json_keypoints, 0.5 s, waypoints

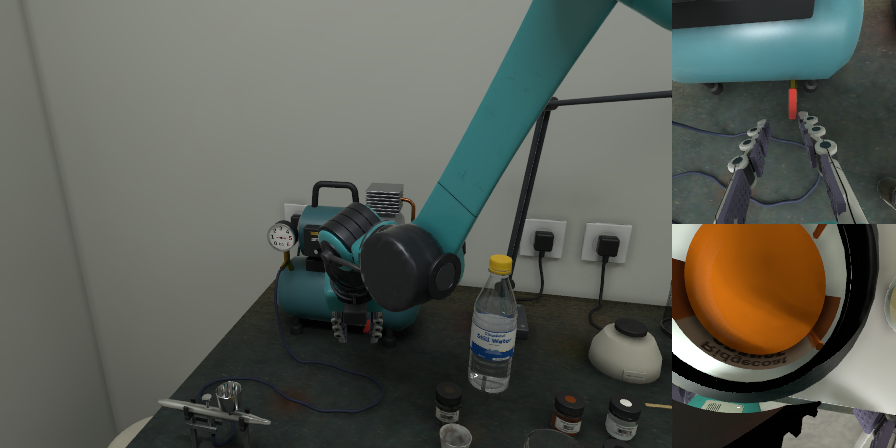R 593 -177 362, 0 0 -100, 0 -100 0, 116. L 492 630 73, 52 9 -85, 20 -98 1, 37. Camera -148 483 490, 91 26 -33, 26 -96 -2
{"right": {"points": [593.0, -177.2, 481.9, 592.8, -109.3, 361.8, 592.9, -245.3, 361.9]}, "left": {"points": [429.7, 618.5, 175.0, 497.2, 601.9, 73.2, 486.0, 657.7, 72.5]}}

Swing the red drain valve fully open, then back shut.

{"right": {"points": [593.0, -177.1, 481.9, 592.8, -109.2, 361.9, 592.8, -245.2, 361.9]}, "left": {"points": [429.9, 619.5, 174.8, 497.4, 604.5, 72.9, 486.1, 658.8, 72.5]}}
